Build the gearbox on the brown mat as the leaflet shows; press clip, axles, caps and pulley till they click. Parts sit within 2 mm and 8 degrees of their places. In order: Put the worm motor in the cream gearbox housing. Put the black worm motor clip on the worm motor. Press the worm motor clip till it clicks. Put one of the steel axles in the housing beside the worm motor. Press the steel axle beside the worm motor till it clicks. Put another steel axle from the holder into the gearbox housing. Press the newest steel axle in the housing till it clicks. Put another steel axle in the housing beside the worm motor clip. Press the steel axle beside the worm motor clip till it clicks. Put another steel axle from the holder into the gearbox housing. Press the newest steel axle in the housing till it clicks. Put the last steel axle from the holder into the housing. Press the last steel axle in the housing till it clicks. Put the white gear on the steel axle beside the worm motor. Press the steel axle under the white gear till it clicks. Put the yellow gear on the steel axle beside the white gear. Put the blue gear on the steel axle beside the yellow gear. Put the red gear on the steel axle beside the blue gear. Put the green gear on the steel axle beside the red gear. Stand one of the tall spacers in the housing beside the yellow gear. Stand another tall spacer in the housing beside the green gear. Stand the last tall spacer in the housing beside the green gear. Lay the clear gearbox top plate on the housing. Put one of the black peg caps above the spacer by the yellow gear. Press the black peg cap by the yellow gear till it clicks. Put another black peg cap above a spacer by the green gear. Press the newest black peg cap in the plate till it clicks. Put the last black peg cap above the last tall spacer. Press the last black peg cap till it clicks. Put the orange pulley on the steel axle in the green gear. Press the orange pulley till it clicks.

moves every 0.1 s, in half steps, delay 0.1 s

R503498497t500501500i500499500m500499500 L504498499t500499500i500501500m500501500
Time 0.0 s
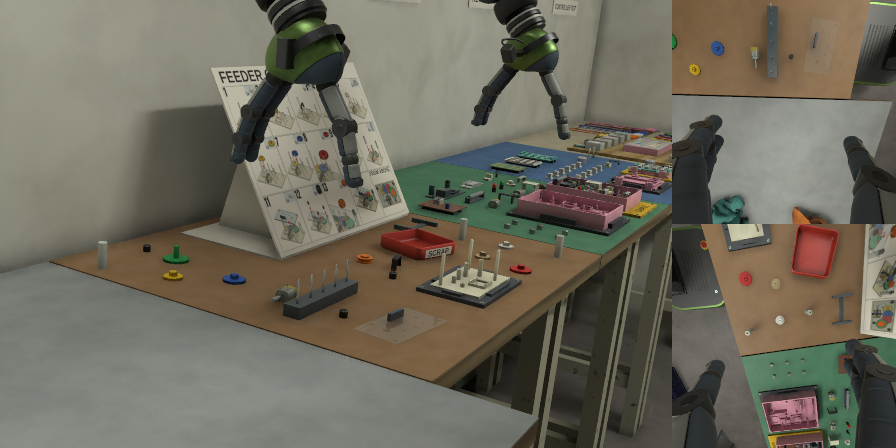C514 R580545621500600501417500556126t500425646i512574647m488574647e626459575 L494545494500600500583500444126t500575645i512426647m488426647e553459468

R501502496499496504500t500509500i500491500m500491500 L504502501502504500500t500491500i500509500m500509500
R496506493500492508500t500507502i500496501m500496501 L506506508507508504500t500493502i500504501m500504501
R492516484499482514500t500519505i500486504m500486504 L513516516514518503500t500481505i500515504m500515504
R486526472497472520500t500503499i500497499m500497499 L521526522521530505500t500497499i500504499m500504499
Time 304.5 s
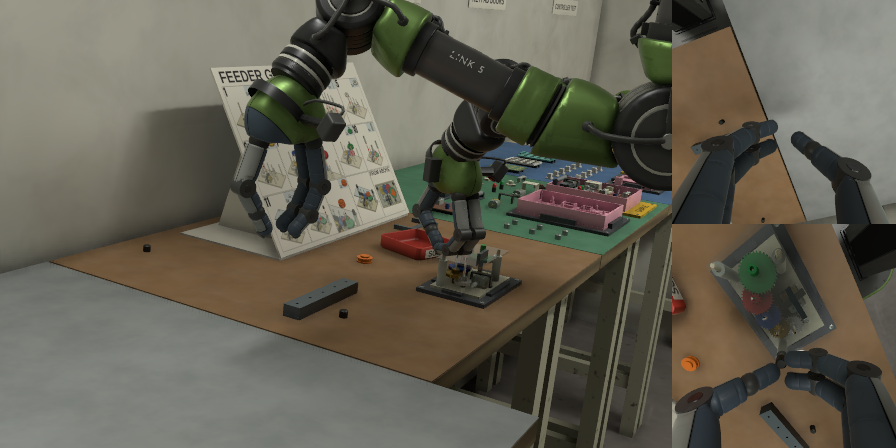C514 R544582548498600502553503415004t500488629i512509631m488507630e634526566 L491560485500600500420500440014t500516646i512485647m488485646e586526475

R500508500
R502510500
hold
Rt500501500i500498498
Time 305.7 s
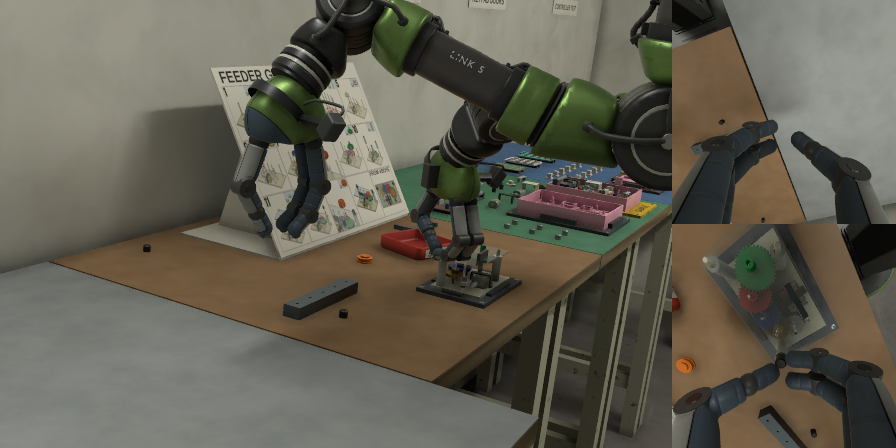C514 R544584547498600502553503416006t500487629i512511631m488509630e633526566 L491560485500600500420500440014t500516646i512485647m488485646e586526475

Rt500498500i500504500m500505500
Rm500504500
R502496500500500502500
R502492500501500502500
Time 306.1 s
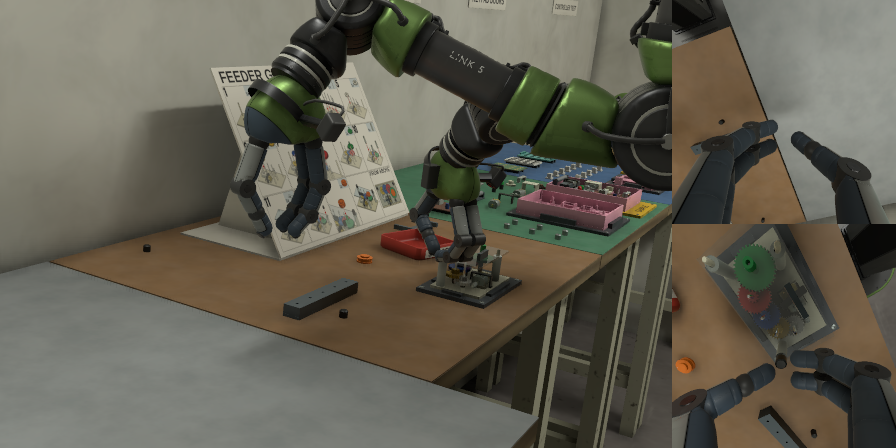C514 R544584548498600502553503415014t500483629i512515631m488514630e633526566 L491560485500600500420500440014t500516646i512485647m488485646e586526475

R502488500505500503500
R502486499511500507500
R507486498513500507500
R509486496515500508500
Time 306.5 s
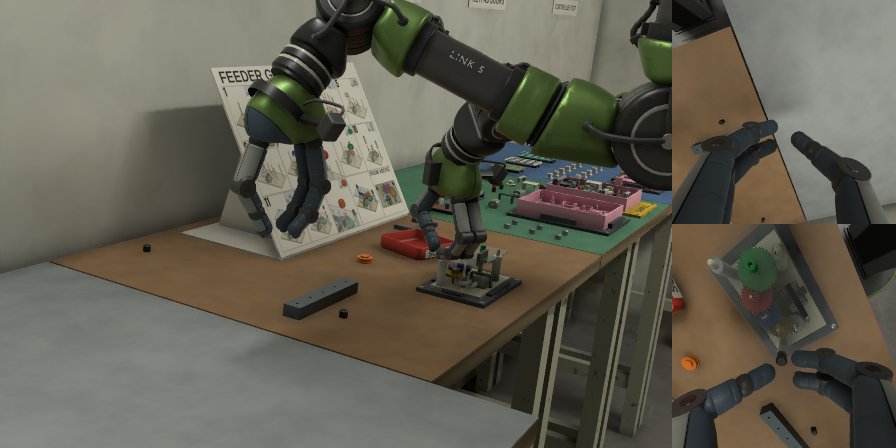C514 R544583548496600504553506416015t500483629i512516631m488515630e634526566 L491560485500600500420500440014t500516646i512485647m488485646e586526475

R514490493515500508500
R519494490516500508500
R521500491515500508500
R516502494513500507500
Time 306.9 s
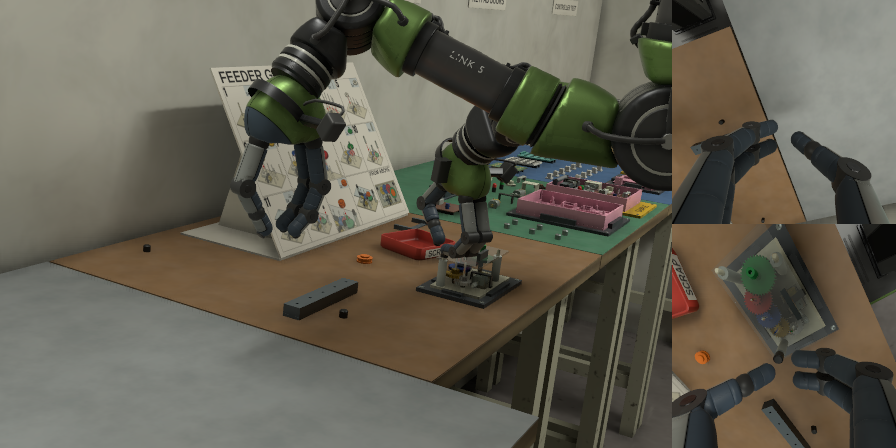C514 R545581547491599513553516417015t500483629i512516631m488515630e635526566 L491560485500600500420500440014t500516646i512485647m488485646e586526475

R509504496
R504506499
R502512500
R503520503
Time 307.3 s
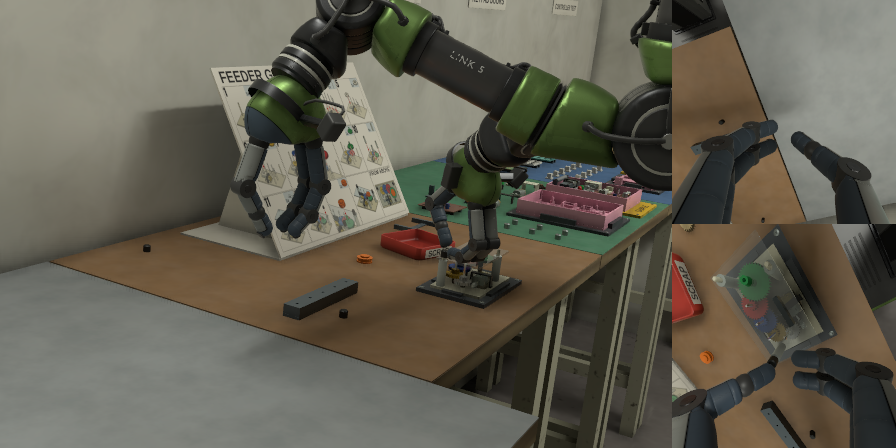C514 R547581546488598519552522418015t500483629i512516631m488515630e636526566 L491560485500600500420500440014t500516646i512485647m488485646e586526475

R505528503
R507536504500500500500t500500501
R507538504
Rt500500504
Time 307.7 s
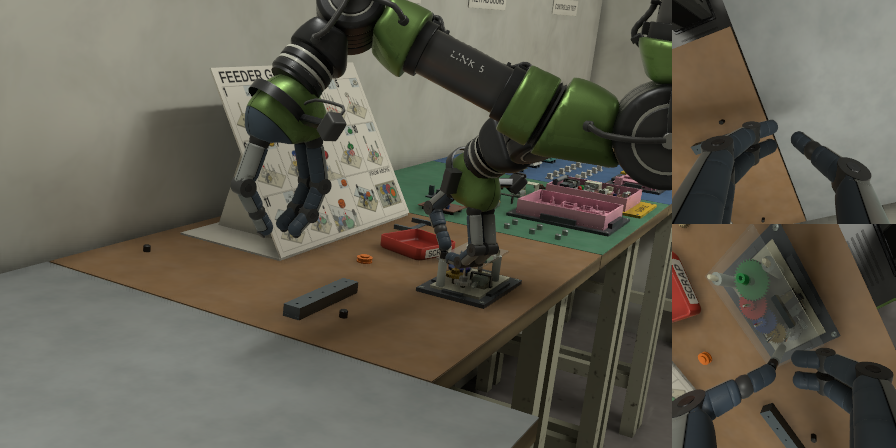C514 R547583546487597519552523418015t500484626i512516631m488515630e636526566 L491559485500600500420500440014t500516646i512485647m488485646e586526475

Rt500499506
Rt500499507
Rt500499508
hold
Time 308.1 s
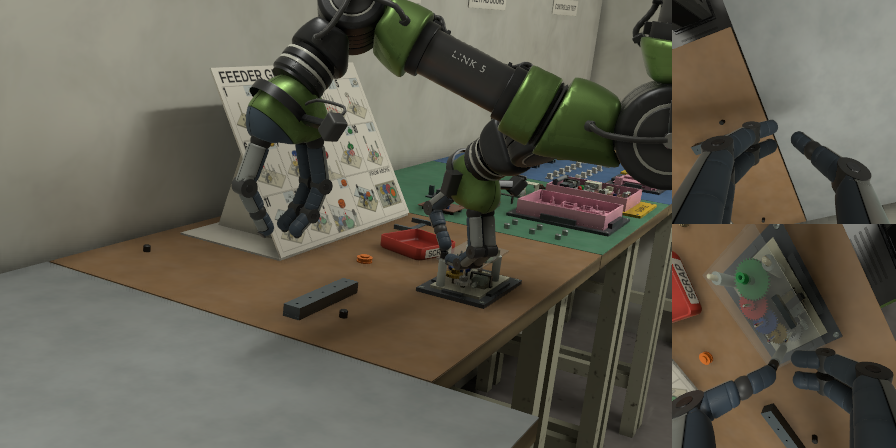C514 R547584546486597520552524418014t500484625i512515631m488515630e636526566 L491560485500600500420500440014t500516646i512485647m488485646e586526475

R510534500t500498509 Lm500499500
Rt500498509 Lt500508503i500492502m500491503
Rt500497509 Lt500527506i500473505m500472506
Rt500497509 Lt500543503i500455503m500454503
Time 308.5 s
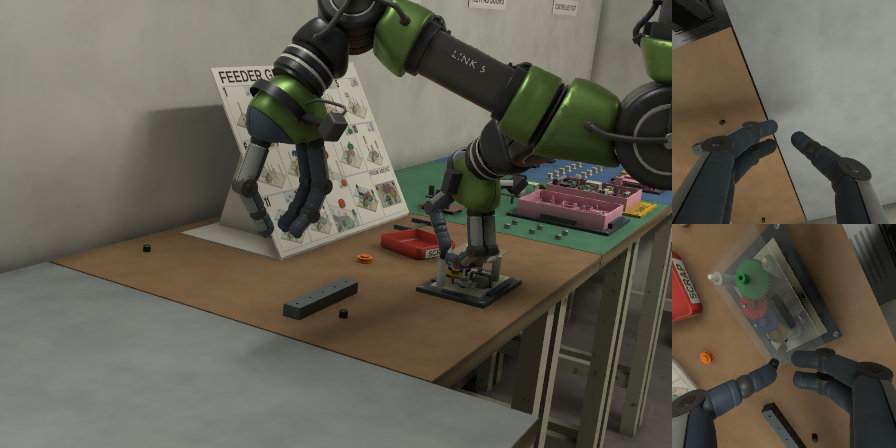C514 R547583546486597520551525418014t500484627i512515631m488515630e636526566 L491559485500600500420500440017t500518646i512484647m488484647e586526475

Lt500549497i500454498m500451497
Lt500536494i500464494m500465494
Rt500497508 Li500480495
hold
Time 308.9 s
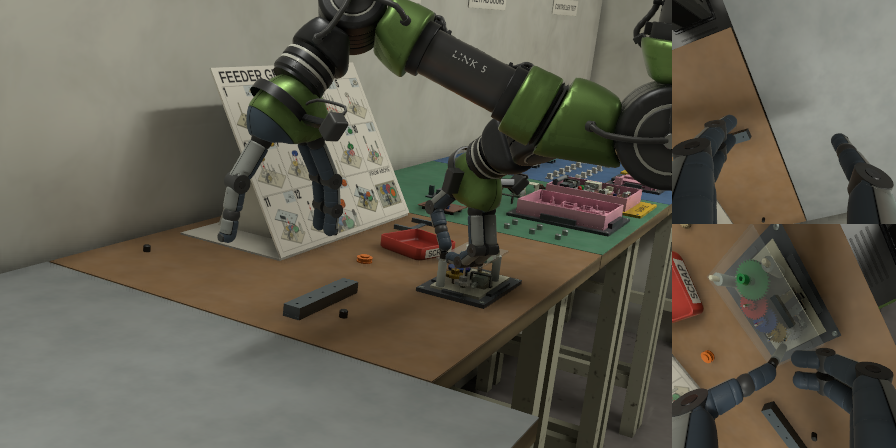C514 R547583546485597520551525418014t500484629i512515631m488515630e636526566 L491559484500600500420500440117t500568648i512435649m488433649e586526475

Lt500502499
R507538504 Lt500496500i500504500m500504500
R507532504 L501502504t500488500i500512500m500512500
R505522503 L504504509m500512500
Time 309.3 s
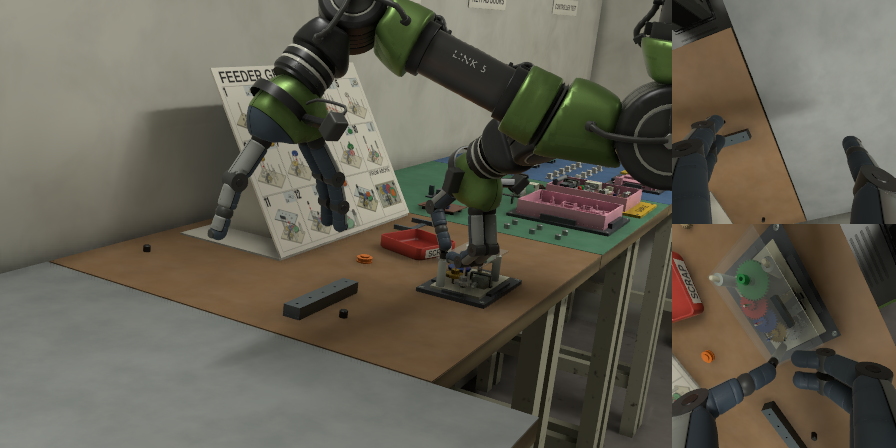C514 R547583546485597520551525418015t500484630i512515631m488515630e636526566 L491559484499600500420500440126t500573646i512429647m488429647e586526475

R505514503 L510508517t500490499i500510499m500511499
R506506501 L513510522t500490499i500510499m500511499
R504498501 L517512525t500489500i500511500m500511500
R504490501t500496503 L518512527t500488500i500512500m500512500
